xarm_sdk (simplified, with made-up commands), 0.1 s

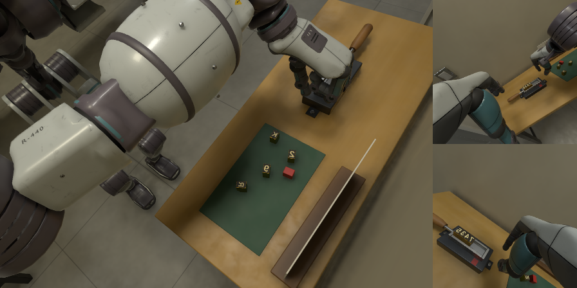R 715 306 93, 3 2 -100, 99 11 4, 12, tips 21 35 153, 23 81 155, 9 55 86. L 538 526 253, 0 0 -100, -100 0 0, 119, tips 21 14 152, 30 -128 154, 6 -130 154. Camera 851 -44 582, -41 26 -87, 76 62 -18
right.set_servo_cartesian([715.3, 305.8, 92.7, 178.0, -0.7, 96.3])
right.set_gripper_position(88)
right.move_thumb(21.1, 35.2, 152.8)
right.move_index(23.3, 81.1, 154.6)
right.move_middle(8.9, 54.8, 86.3)
left.set_servo_cartesian([537.7, 526.4, 253.1, -179.9, -0.1, -90.0])
left.set_gripper_position(850)
left.move_thumb(21.5, 13.8, 151.8)
left.move_index(29.8, -128.1, 154.1)
left.move_middle(5.8, -130.1, 154.5)

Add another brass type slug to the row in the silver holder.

right.set_servo_cartesian([720.8, 235.5, 84.7, 178.4, -0.5, 103.4])
right.set_gripper_position(100)
right.move_thumb(21.2, 35.0, 152.8)
right.move_index(22.5, 81.1, 154.6)
right.move_middle(8.9, 53.8, 91.3)
left.set_servo_cartesian([537.5, 526.7, 253.2, -180.0, 0.0, -90.0])
left.move_thumb(21.4, 13.5, 151.9)
left.move_index(29.7, -129.0, 154.4)
